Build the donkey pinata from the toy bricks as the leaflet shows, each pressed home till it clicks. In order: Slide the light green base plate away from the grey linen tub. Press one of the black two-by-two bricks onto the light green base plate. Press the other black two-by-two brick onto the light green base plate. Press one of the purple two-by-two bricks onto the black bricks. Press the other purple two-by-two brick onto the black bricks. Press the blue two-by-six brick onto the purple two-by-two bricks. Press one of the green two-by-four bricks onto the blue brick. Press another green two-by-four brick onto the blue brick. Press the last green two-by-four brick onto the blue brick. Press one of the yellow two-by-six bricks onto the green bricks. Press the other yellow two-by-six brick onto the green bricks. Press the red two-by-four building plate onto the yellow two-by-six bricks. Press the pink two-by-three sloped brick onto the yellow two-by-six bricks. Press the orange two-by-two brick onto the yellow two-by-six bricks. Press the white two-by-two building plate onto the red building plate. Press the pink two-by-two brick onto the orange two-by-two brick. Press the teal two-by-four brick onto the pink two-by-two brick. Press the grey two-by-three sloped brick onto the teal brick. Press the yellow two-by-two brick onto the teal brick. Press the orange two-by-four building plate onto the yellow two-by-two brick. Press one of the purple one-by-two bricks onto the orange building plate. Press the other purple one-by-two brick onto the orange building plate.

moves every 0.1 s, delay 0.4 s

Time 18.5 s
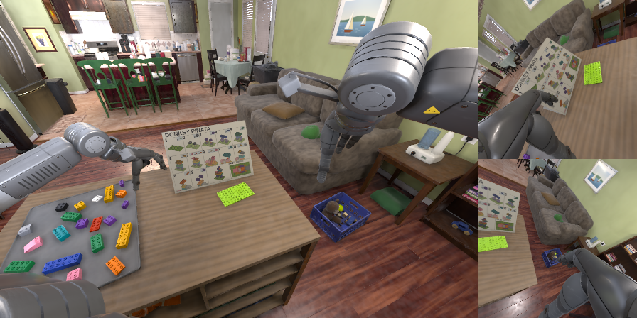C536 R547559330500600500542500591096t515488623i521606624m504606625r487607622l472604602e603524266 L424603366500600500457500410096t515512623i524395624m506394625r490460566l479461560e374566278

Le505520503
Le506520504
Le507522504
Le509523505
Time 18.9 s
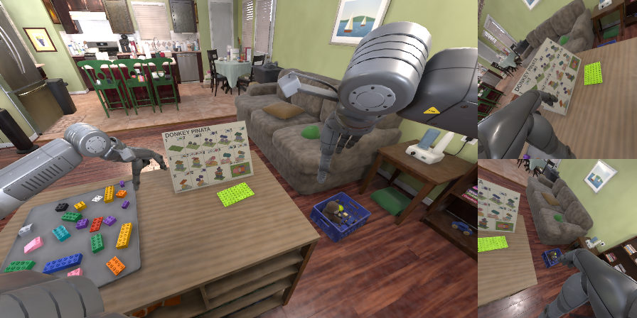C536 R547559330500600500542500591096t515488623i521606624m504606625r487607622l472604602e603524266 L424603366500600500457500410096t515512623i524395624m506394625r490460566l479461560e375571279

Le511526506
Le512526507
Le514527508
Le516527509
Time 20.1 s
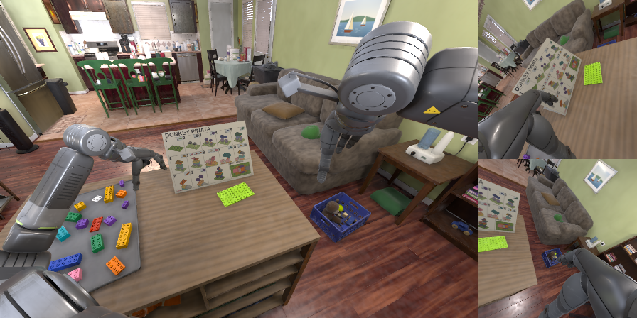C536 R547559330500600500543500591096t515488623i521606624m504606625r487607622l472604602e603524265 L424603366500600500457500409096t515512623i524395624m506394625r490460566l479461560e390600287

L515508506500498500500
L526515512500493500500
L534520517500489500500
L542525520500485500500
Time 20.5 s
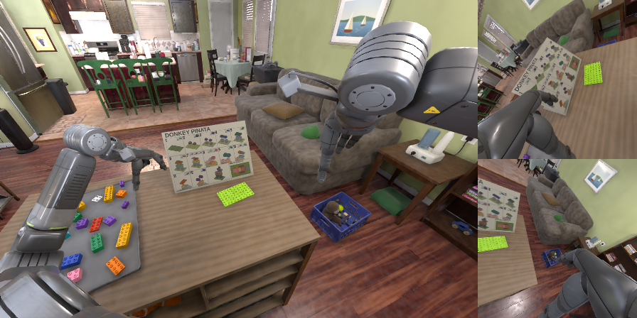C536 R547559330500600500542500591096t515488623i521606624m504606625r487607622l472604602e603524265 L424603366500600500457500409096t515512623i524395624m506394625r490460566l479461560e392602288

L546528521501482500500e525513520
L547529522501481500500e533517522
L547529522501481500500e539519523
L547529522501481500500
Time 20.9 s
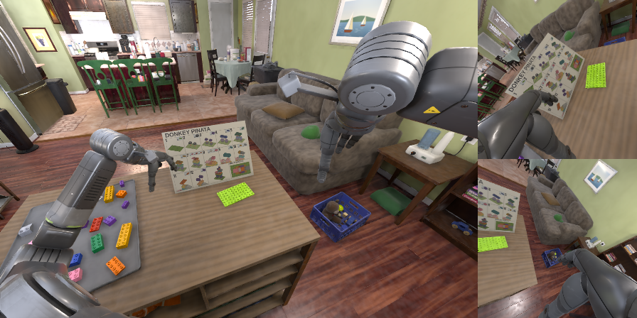C536 R547559330500600500543500591096t515488623i521606624m504606625r487607622l472604602e603524265 L434610372500600499467499406096t515512623i524395624m506394625r490460566l479461560e394603291

L547529522501481500500
L547528522501481500500
L546528521500482500500
L546529521500482500500
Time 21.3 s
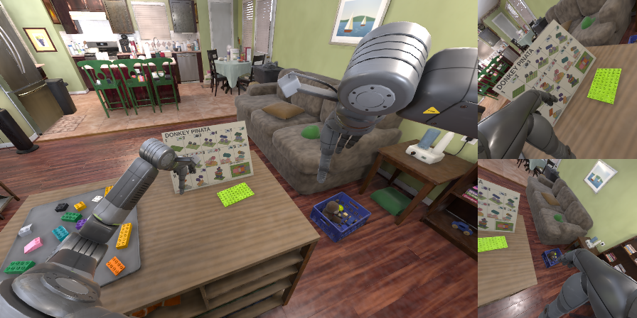C536 R547559330500600500543500591096t515488623i521606624m504606625r487607622l472604602e603524265 L452622381500600499492499400096t515512623i524395624m506394625r490460566l479461560e406608299

L546529521501481500500
L546529521501481500500
L544530520501482500500
L540531519501484500500
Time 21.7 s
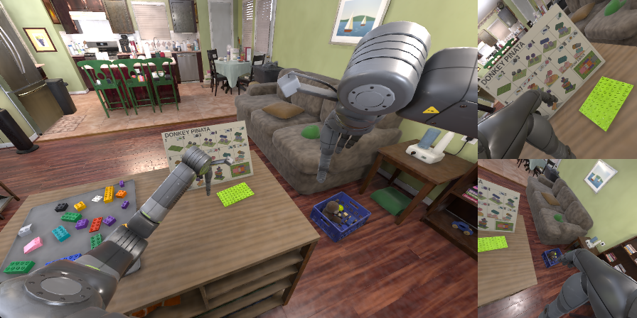C536 R547559330500600500543500591096t515488623i521606624m504606625r487607622l472604602e603524265 L469633390500600499517499402096t515512623i524395624m506394625r490460566l479461560e425615308

L534532516501487500500
L522528510500492500500
L511522504500497500500
L503513501
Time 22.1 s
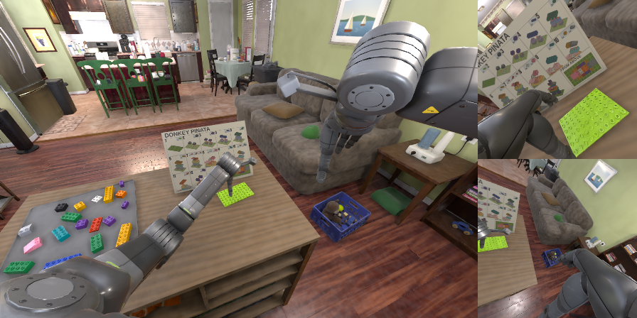C536 R546559330500600500543500591096t515488623i521606624m504606625r487607622l472604602e602524265 L487646398500600500541500409096t515512623i524395624m506394625r490460566l479461560e447615313

hold
hold
hold
hold
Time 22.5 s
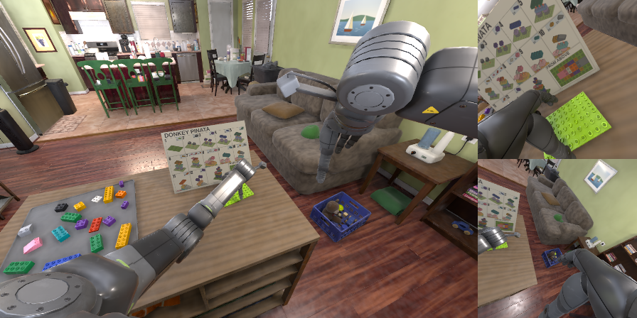C536 R546559330500600500542500591096t515488623i521606624m504606625r487607622l472604602e602524265 L495656402500600500549500413096t515512623i524395624m506394625r490460566l479461560e461613316

hold
hold
L500497498
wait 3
L499502499
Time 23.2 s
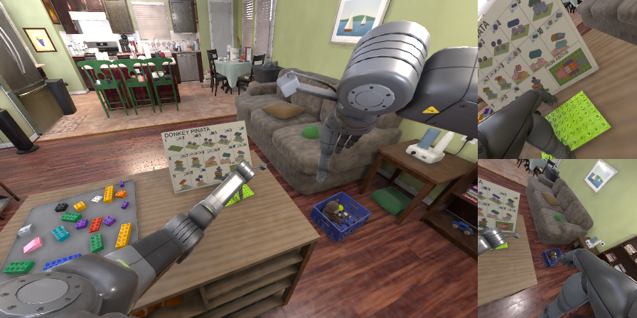C536 R546559330500600500542500591096t515488623i521606624m504606625r487607622l472604602e602524265 L495657403500600500549500413096t515512623i524395624m506394625r490460566l479461560e461613316

L499505500
L499508500
L500508500
L500509499
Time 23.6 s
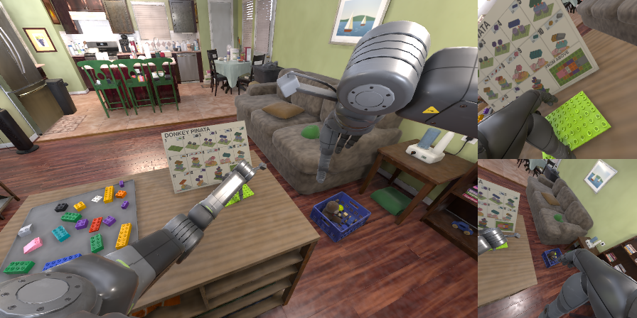C536 R546559330500600500542500591096t515488623i521606624m504606625r487607622l472604602e602524265 L495656402500600500549500413096t515512623i524395624m506394625r490460566l479461560e461613315

L501509499
L501506498
hold
hold
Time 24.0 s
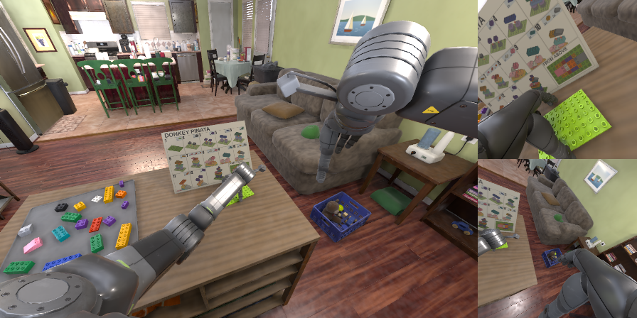C536 R546559330500600500543500591096t515488623i521606624m504606625r487607622l472604602e602524265 L494660403500600500549500413096t515512623i524395624m506394625r490460566l479461560e461613315

hold
hold
Lm501501500
Lt500495501i500508501m501506500
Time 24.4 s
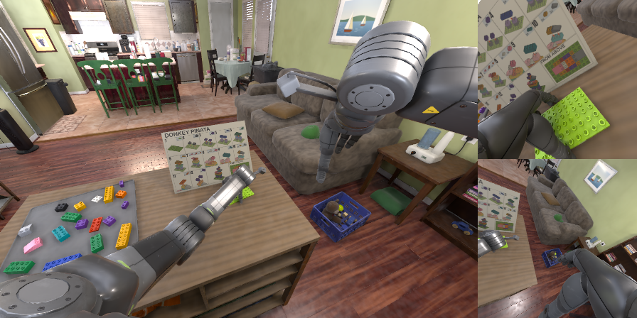C536 R546559330500600500542500591096t515488623i521606624m504606625r487607622l472604602e602524265 L495662403500600500549500413096t515512623i524395624m506393625r490460566l479461560e462613315

hold
Lt500496501i500507500m500506500
L500499499i499500500m500506501
Li500499501m500507501
hold
Li500501500m500506500
Lt500496501i500501500m500501500
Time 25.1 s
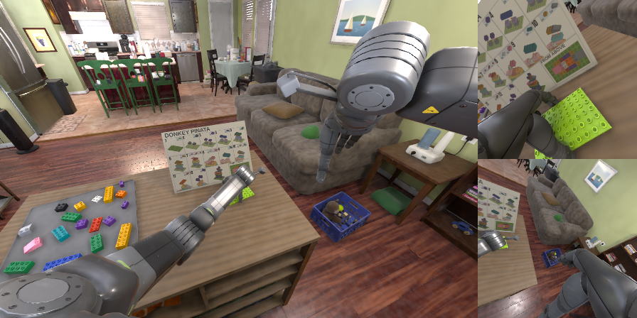C536 R546559330500600500542500591096t515488623i521606624m504606625r487607622l472604602e602524265 L495662403500600500549500413095t515509624i524401625m507397625r490460566l479461560e462613315

Lt500488503i500504501m500504501r500500498l500500498
Lt500481503i500507502m500507501r500500497
L499495499t500480503i499509502m500509501l501500497
L497488499t500482502m500510500r500500497
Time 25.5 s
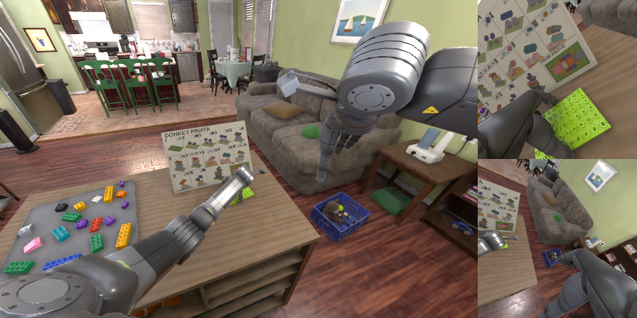C536 R546559330500600500542500591096t515488623i521606624m504606625r487607622l472604602e602524265 L495662403500600500549500413093t515509624i524400626m507401625r490460566l479461560e462613315

L488481496t500485502r500500497l501499497
L474479490t500495500i500502500m500502500
L459481486501502500500i500499499m500499500r500500497l500500498e458512490
L450487482500503500500t500502499i500500499m500499500r500499498l500500498e449512486
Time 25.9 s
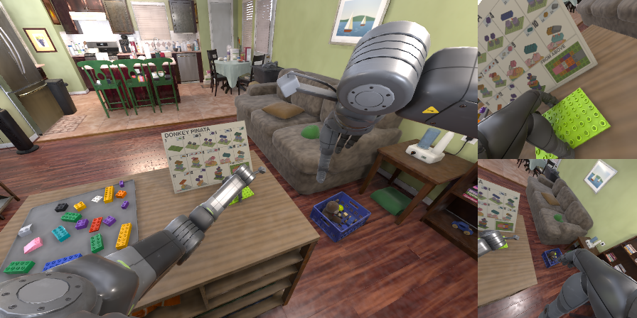C536 R546559330500600500542500591096t515488623i521606624m504606625r487607622l472604602e602524266 L495661403500600500549500413086t515503625i524402626m507402626r490460564l479461557e462613315

L454493484500504500500t500508498i501497499m500505500r499500505l500501505
L474496490t500506498i501500499
Lt500503499m500505500l500501505
Lt500499499i500502499m500505499
